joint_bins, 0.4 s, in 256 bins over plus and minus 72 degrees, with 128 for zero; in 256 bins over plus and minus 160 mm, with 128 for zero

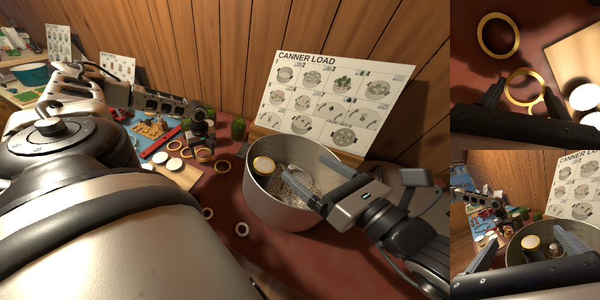R joints 56 36 -77 123 -141 19 24, 373 98 254, 26 95 -17, 96 -27 0, 105. L joints 84 89 -112 103 83 -62 85, 324 468 47, 1 0 -100, -93 36 -1, 72. Torso joints 425. Base. Head 49 45. Camera 94 61 521, 47 53 -70, 75 -66 0

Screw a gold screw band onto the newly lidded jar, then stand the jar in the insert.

128 128 128 128 128 128 128 244 137 134 146 131 134 101 187 143 128 128 128 128 128 128
